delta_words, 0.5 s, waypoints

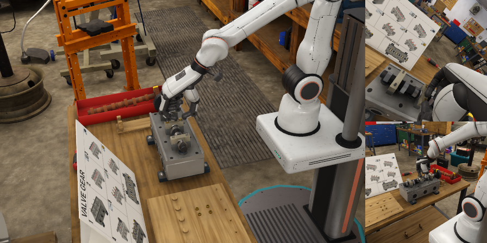R -51 805 1202, 1 100 2, -99 1 -14, 2, tips 25 50 155, 26 84 157, 9 61 105, -14 57 94, -31 56 85. Base. Camera 958, -3 56 83, 100 5 0

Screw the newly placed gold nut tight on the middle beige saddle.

R left 2 up 1 near 1 tipnear 1 ccw 31 open 1t499501500i499500500m500500500r500500500l501500500 B500500500
